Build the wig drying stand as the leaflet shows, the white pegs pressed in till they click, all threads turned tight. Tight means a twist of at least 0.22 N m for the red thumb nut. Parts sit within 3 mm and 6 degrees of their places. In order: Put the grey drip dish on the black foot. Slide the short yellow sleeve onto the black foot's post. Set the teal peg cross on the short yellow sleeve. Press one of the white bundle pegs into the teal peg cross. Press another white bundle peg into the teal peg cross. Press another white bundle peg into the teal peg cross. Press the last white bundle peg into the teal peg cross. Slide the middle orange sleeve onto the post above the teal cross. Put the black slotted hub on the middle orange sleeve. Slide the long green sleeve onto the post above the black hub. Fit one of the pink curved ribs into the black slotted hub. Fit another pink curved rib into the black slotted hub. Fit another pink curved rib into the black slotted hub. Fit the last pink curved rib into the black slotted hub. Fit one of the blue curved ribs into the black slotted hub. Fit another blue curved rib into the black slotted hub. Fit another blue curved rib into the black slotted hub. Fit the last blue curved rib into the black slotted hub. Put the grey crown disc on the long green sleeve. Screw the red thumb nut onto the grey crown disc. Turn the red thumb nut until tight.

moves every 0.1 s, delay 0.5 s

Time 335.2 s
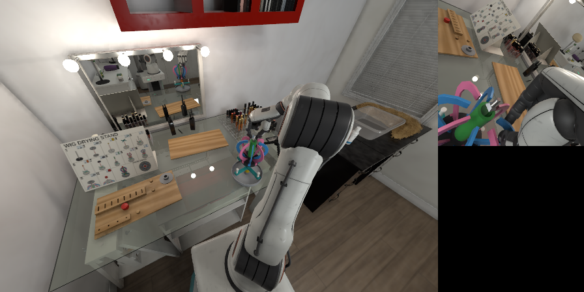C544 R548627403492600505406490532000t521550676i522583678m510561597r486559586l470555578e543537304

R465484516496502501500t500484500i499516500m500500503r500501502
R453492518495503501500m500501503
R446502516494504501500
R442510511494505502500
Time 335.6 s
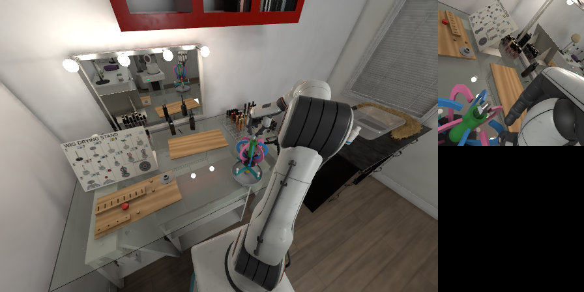C544 R547621406492599505406490533003t521548676i522584678m509561601r486556591l470555583e543538305

R443519503495505502500
R444527494495504502500
R445532487495504503500
R446534484495505503500
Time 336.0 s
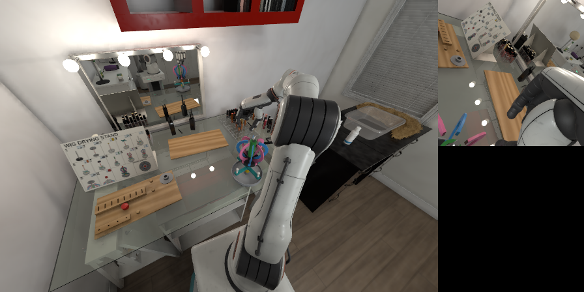C544 R530616413490600498408492537028t521532676i522601678m509562605r486557593l470556585e538539309

R447535484495505503500
R448536484495504503500
R448536483495504504500
R447536483495505504500
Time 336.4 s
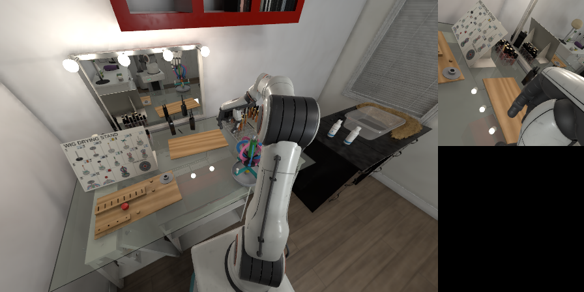C544 R505625413488599488410495544030t521531676i522602678m509562605r486557593l470556585e532539310

R447536483494505503500
R447536483494504504500
R447537484495504504500
R448537484495505504500
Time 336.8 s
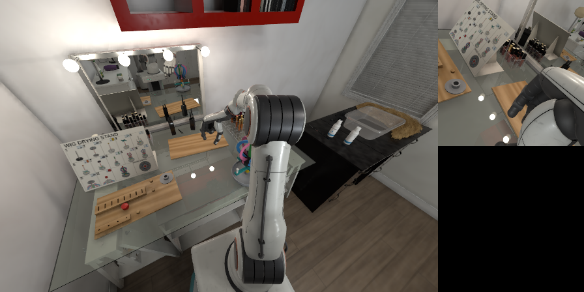C544 R481641406484596479413496550030t521531676i522602678m509562605r486557593l470556585e525540312

R447537483495505504500
R448536483495505504500
R453532485496504504500
R461527487497504504500
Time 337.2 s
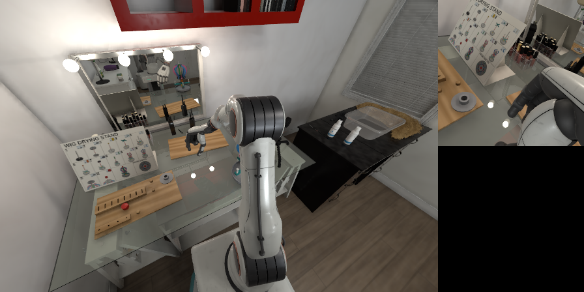C544 R457657398479593470417498555030t521531676i522602678m509562605r486557593l470556585e517544318

R473519491498503503500
R484512494499502502500
R494505497
hold
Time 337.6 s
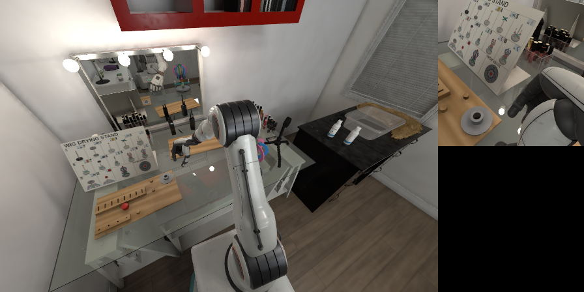C544 R434673391473589463420501560030t521531676i522602678m509562605r486557593l470556585e507551324

hold
hold
R501499500
hold
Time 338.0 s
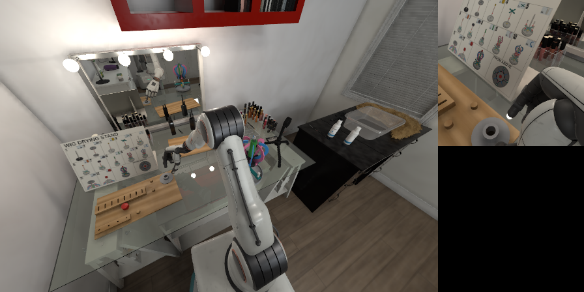C544 R423680387469587461422501563030t521531676i522602678m509562605r486557593l470556585e502554327

R500500498
R499502497
R497505494
R495509491
